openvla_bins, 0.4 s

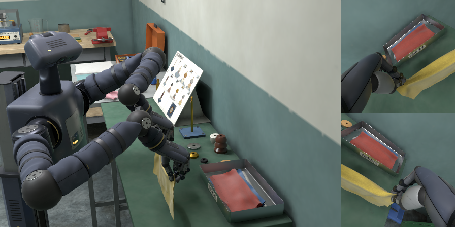R 15 189 1306, 1 91 41, 98 -9 19, 0, tips 15 36 125, 24 47 125, 6 51 126, -10 43 56, -22 41 51. L -27 118 1490, 2 94 34, -98 8 -19, 0, tips 15 -44 124, 24 -45 124, 6 -50 126, -10 -43 56, -22 -42 51. Base. Camera 843, -2 -93 -37

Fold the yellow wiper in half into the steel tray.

144 120 131 128 128 128 0 128 128 128 128 128 128 128 128 128 128 128 128 128 128 128 143 120 131 128 126 127 0 128 128 128 128 128 128 128 128 128 128 128 128 128 128 128 128 128 128
